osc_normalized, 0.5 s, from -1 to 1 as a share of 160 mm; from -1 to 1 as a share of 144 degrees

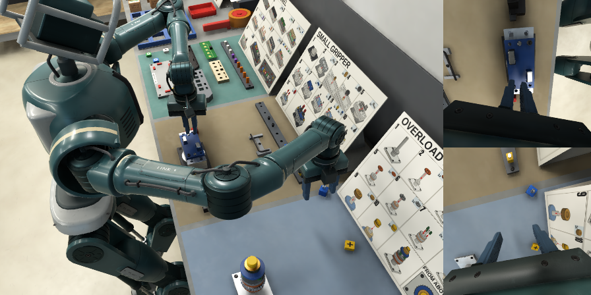R 568 -282 108, 0 -1 -100, 100 0 0, 63. L 299 72 110, 0 0 -100, -96 29 0, 13. Base. Camera 201 -889 938, 14 71 -69, 96 -26 -7

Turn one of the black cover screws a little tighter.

[0.000, 0.000, 0.000, 0.000, 0.000, 0.000, -0.14, 0.050, 0.121, -0.057, -0.003, 0.000, 0.216, 0.77, 0.000, 0.000, 0.000]
